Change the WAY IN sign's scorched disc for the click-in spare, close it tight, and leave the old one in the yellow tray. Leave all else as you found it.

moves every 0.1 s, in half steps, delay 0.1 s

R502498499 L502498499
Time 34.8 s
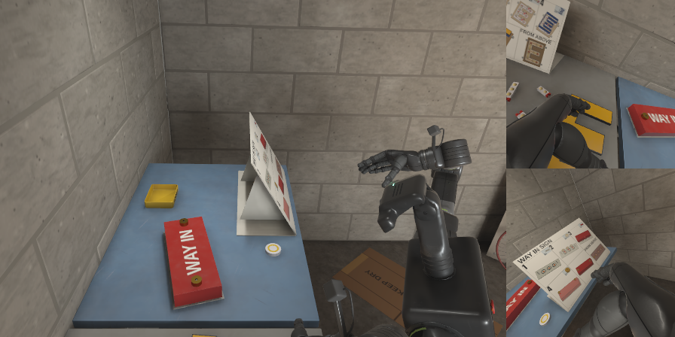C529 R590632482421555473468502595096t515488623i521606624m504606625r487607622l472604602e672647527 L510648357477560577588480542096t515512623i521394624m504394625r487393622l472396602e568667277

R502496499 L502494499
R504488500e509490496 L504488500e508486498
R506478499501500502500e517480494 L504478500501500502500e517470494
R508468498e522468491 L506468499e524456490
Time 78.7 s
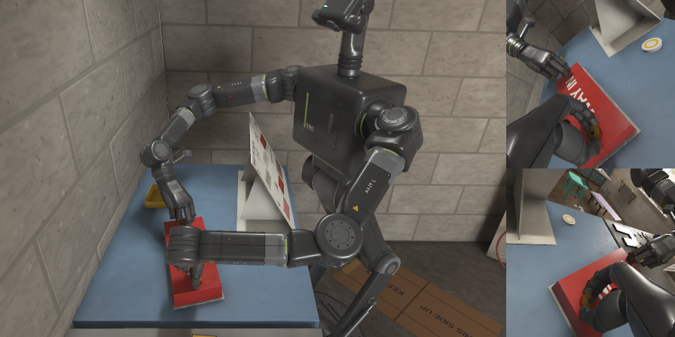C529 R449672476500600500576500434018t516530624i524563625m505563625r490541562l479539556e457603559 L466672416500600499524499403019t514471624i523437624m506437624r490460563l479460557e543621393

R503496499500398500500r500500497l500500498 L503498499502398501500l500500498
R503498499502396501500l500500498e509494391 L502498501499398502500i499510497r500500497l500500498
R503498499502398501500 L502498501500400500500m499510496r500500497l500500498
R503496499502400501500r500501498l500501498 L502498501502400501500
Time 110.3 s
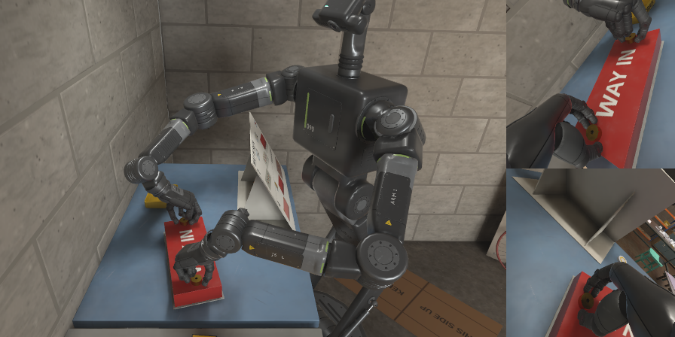C529 R449672475499600501599501513029t517525624i525568625m506569625r491541558l478542552e458604533 L467672416500600499589499454029t514476624i524431625m506431625r490459558l478459552e562625385

R501498503497604501500r500499505l501498503 L501496503500604500500
R501498503497606501500t499500500i500501500r500500504l501498503e497500606 L503498504500608500500r500500502l500500503
R503498504499606502500 L501496503500608500500r500500502
R503498504499606502500r500500502l500500502 L501496503500608500500r500500502l500500502
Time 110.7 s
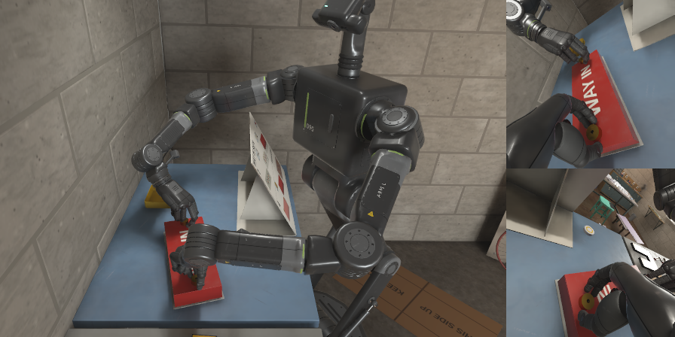C529 R449672475500600501584501446031t516524624i524569625m506569625r490540564l479539557e457605553 L467672415500600499538499407030t514476624i524431625m506431625r490459564l479461557e549621389

R504496502497594501500e507480575 L502496501500596500500r500500502e403454557
R504496500496558500500r500500501 L504498502501558498500t501500500
Rl500500501 L503496499498522499500
L504498497498504499500
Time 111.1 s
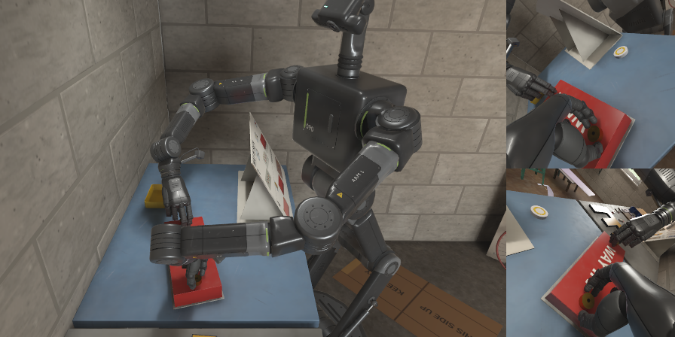C529 R449672476500600500538500408031t515524624i524570625m506570625r490540566l479539559e458601568 L466672416499600500478500402030t514476624i524431625m506431625r490460566l479461559e533614398

R503498499500500500500
R503498499
Rm500499500 Li500501500
Rt500504500i500496500m500496500 Lt500496500i500505500m500504500
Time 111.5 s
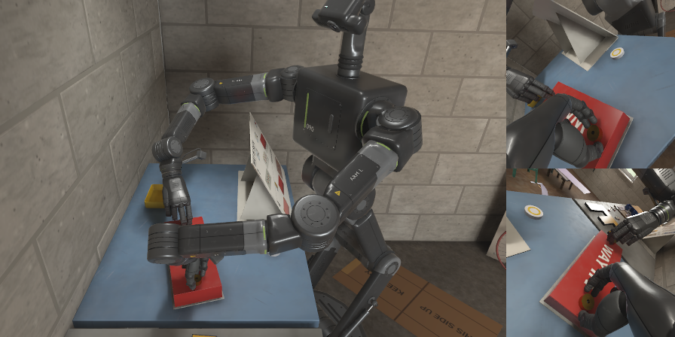C529 R449672476500600500536500407031t515524624i524570625m506570625r490540566l479539560e458601568 L466672416500600500476500403030t515476624i524431625m506431625r490460566l479461559e532614399

R502498501502498501500 L503500499500498500500
R503498499502496501500i500496500m500495500 L504500497500496500500t500496500i500505500m500504500
R503498499500494500500t500503500i500496500m500495500 L504498497500494500500t500496500i500504500m500504500
R503498499500488500500t500500501i500496500 L504498500500488500500t500496500i500500499m500504500
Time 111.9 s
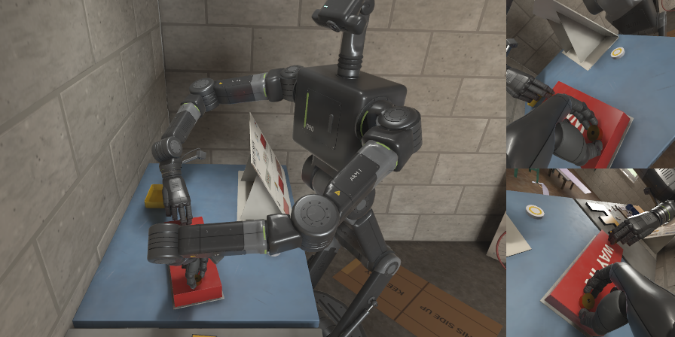C529 R449672476500600501538501407024t515527624i524566625m506565625r490540566l479539560e458601568 L466672416500600500477500403023t515472624i524435625m506434625r490460566l479461559e532614399

R503498499500480500500t500503499i500499499m500499499 L504498500500480500500t500499500i500502500m500501500
R503498499500454500500t501512497i499496499m500496498r500501498l500501498 L503498499500456500500t501491497i499506498m500503498r500500498l500500499
R502498501500426500500t502520493i498493497m500493496r500500497l501500497 L503498499500426500500t502484495i499509498m499506497r500500497l501500497
R503496499500406500500i498491497m500492496l501501497e492510414 L504498497499406502500t503483494m499507497e590526447
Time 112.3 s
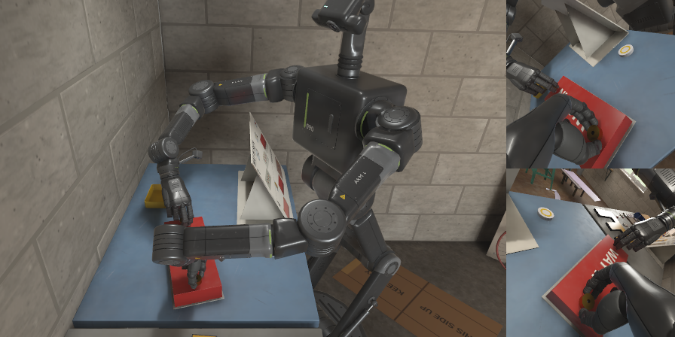C529 R449672476500600500552500414021t516529624i524564625m506563625r490540565l478539559e458603565 L466672416500600499493500400020t514471624i524436625m507436625r490460566l478461559e536616396

R505496498500398500500t501518495i499489497m500490497r500500497l501501497 L505498498501398503500t504482494i498509497r500500497l501499497
R504496500500396500500m500491497r500500497 L504498500501396503500t504481494i498511497m500508497r500500497l501500498
R504496500500398500500t500518494l500500498e504496393 L504498502502396501500t504482494l500500498
R502498501502398501500t501519494r500500497l500500498 L504498502502398501500r500500497l500500498e563522484
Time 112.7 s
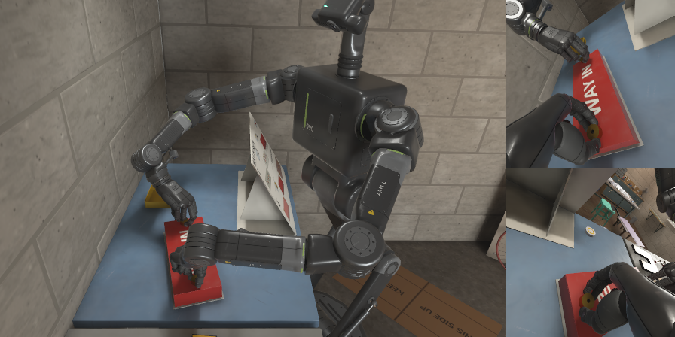C529 R449672476500600500593500464018t516529624i524563625m506562625r490540562l479540555e457605548 L466672415500600499555499417018t514469623i524436625m506437624r490460562l479460555e554620386

R502498501502398501500 L503498504499398502500l500500498e548546508
R502496501502396501500i498491497r500501497l500501498 L504498502499396502500
R501498503502396501500 L501498503499396502500r500499498l500499498
R501498503501398503500e515484440 L501498503500396500500
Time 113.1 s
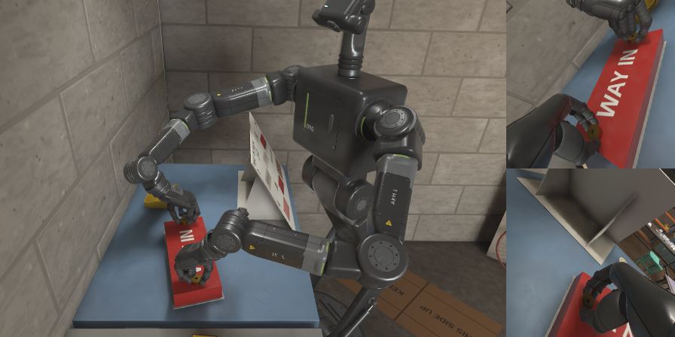C529 R449672475500600500595500532018t516529624i524563625m506561625r490540559l479541553e459603529 L467672415500600500596500471018t514469624i524436626m506437624r490460559l479460553e564627385

R501498503501398503500r500501499l500501498 L499498502500398500500
R501498503502424501500 L499498502497424501500i498512496r499499498l500499499
R499498502500462500500 L499498502497462501500
R499498502500490500500t500519494r499501499
